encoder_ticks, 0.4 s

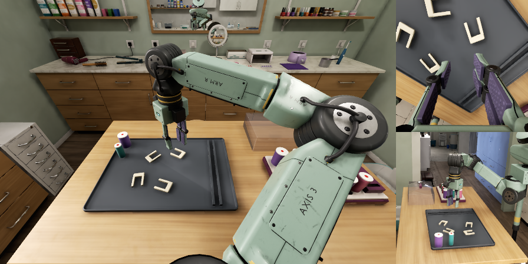R joints 51 114 -70 111 -60 99 25, 623 81 130, 0 -1 -100, 66 -75 0, 37. Torso joints 593. Base. Camera 242 1 474, 78 1 -63, 1 -100 0
2627,3340,1251,3315,1360,3172,2337,37,593,0,0,2048

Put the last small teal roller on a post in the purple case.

2384,3337,1189,3186,1315,3177,2444,37,592,0,0,2048
